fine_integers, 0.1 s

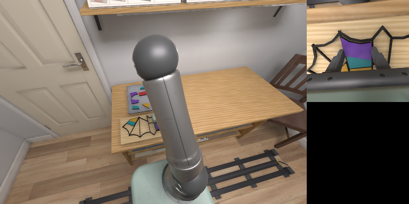R 357 -3 37, -4 0 -100, 2 100 0, 60. Base. Head -14 50. Camera 7 132 725, 62 -15 -77, -23 -97 0
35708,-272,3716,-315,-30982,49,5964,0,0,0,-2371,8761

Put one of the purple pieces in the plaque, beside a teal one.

35717,-186,4016,-284,-31105,-106,4976,-2,-12,1,-2379,8761
